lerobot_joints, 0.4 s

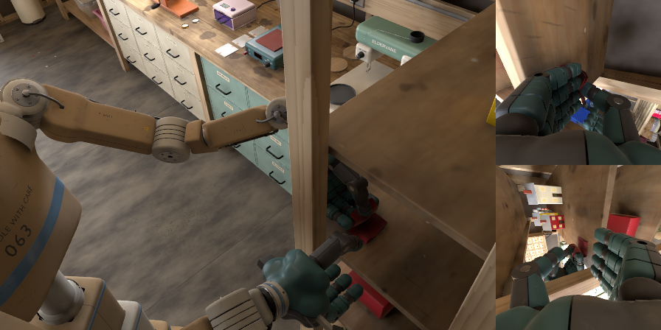R joints 48 14 81 49 -69 154, 772 -52 1311, 64 64 -43, -30 -30 -90, 57, tips 0 -43 181, 43 40 183, 14 40 183, -14 40 183, -43 40 183. L joints 53 19 65 -126 68 -35, 812 112 1267, 60 -60 -53, 38 -37 85, 0, tips 0 17 180, 43 -5 184, 14 -5 184, -14 -5 184, -43 -5 184. Torso joints 717. Camera 722 -489 2055, -15 67 -73, 99 11 -11
{"right_j1.pos": 48.1, "right_j2.pos": 13.6, "right_j3.pos": 81.2, "right_j4.pos": 48.6, "right_j5.pos": -68.6, "right_j6.pos": 153.8, "right_grip.pos": 37, "right_thumb_x.pos": 0.0, "right_thumb_y.pos": -43.1, "right_thumb_z.pos": 180.9, "right_index_x.pos": 42.7, "right_index_y.pos": 40.1, "right_index_z.pos": 183.5, "right_middle_x.pos": 14.2, "right_middle_y.pos": 40.1, "right_middle_z.pos": 183.5, "right_ring_x.pos": -14.2, "right_ring_y.pos": 40.1, "right_ring_z.pos": 183.5, "right_little_x.pos": -42.7, "right_little_y.pos": 40.1, "right_little_z.pos": 183.5, "left_j1.pos": 53.3, "left_j2.pos": 18.8, "left_j3.pos": 64.7, "left_j4.pos": -126.2, "left_j5.pos": 68.3, "left_j6.pos": -35.3, "left_grip.pos": 0, "left_thumb_x.pos": 0.0, "left_thumb_y.pos": 17.1, "left_thumb_z.pos": 180.4, "left_index_x.pos": 42.7, "left_index_y.pos": -4.9, "left_index_z.pos": 184.0, "left_middle_x.pos": 14.2, "left_middle_y.pos": -4.9, "left_middle_z.pos": 184.0, "left_ring_x.pos": -14.2, "left_ring_y.pos": -4.9, "left_ring_z.pos": 184.0, "left_little_x.pos": -42.7, "left_little_y.pos": -4.8, "left_little_z.pos": 183.9, "t1.pos": 717.1}

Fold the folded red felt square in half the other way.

{"right_j1.pos": 48.1, "right_j2.pos": 13.6, "right_j3.pos": 81.3, "right_j4.pos": 48.6, "right_j5.pos": -68.6, "right_j6.pos": 153.9, "right_grip.pos": 37, "right_thumb_x.pos": 0.0, "right_thumb_y.pos": -43.3, "right_thumb_z.pos": 180.8, "right_index_x.pos": 42.7, "right_index_y.pos": 39.2, "right_index_z.pos": 183.3, "right_middle_x.pos": 14.2, "right_middle_y.pos": 41.2, "right_middle_z.pos": 183.3, "right_ring_x.pos": -14.2, "right_ring_y.pos": 39.2, "right_ring_z.pos": 183.3, "right_little_x.pos": -42.7, "right_little_y.pos": 39.7, "right_little_z.pos": 183.3, "left_j1.pos": 53.6, "left_j2.pos": 18.6, "left_j3.pos": 64.6, "left_j4.pos": -125.7, "left_j5.pos": 67.0, "left_j6.pos": -35.7, "left_grip.pos": 35, "left_thumb_x.pos": 0.0, "left_thumb_y.pos": 43.3, "left_thumb_z.pos": 180.8, "left_index_x.pos": 42.7, "left_index_y.pos": -37.5, "left_index_z.pos": 184.0, "left_middle_x.pos": 14.2, "left_middle_y.pos": -37.5, "left_middle_z.pos": 184.0, "left_ring_x.pos": -14.2, "left_ring_y.pos": -37.5, "left_ring_z.pos": 184.0, "left_little_x.pos": -42.7, "left_little_y.pos": -37.5, "left_little_z.pos": 184.0, "t1.pos": 717.2}
